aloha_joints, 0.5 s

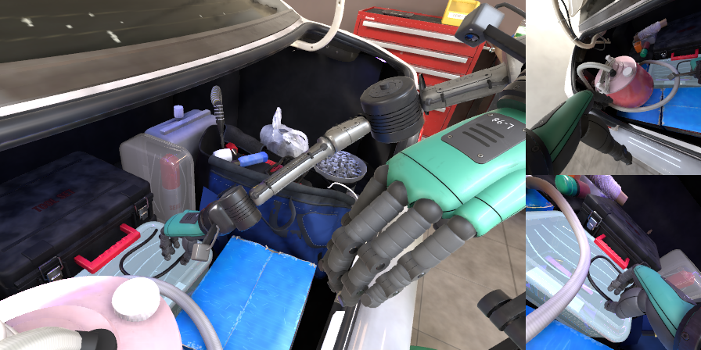R joints 62 38 -77 50 21 -44 83, 651 -423 618, 9 -11 -99, 77 -62 13, 21, tips 15 34 126, 21 69 129, 3 70 129, -15 70 127, -33 70 113. L joints 73 4 -56 104 25 -113 64, 492 -72 968, 0 0 -100, -100 0 0, 96, tips 15 12 123, 21 -106 124, 4 -106 125, -13 -107 122, -28 -104 102. Torso joints 196. Camera 676 70 1165, -31 -77 -55, -95 31 10
[1.275, 0.072, -0.983, 1.813, 0.442, -1.975, 1.110, 1.00, 0.015, 0.012, 0.123, 0.021, -0.106, 0.124, 0.004, -0.106, 0.125, -0.013, -0.107, 0.122, -0.028, -0.104, 0.102, 1.076, 0.670, -1.338, 0.868, 0.367, -0.775, 1.457, 0.22, 0.015, 0.034, 0.126, 0.021, 0.069, 0.129, 0.003, 0.070, 0.129, -0.015, 0.070, 0.127, -0.033, 0.070, 0.113, 0.196]

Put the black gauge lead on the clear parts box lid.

[1.275, 0.072, -0.983, 1.814, 0.441, -1.976, 1.111, 1.00, 0.015, 0.012, 0.123, 0.021, -0.106, 0.124, 0.004, -0.106, 0.125, -0.013, -0.107, 0.122, -0.028, -0.104, 0.102, 1.089, 0.762, -1.316, 1.036, 0.385, -0.867, 1.442, 1.00, 0.016, -0.018, 0.121, 0.021, 0.107, 0.124, 0.004, 0.106, 0.125, -0.013, 0.107, 0.122, -0.029, 0.104, 0.103, 0.196]
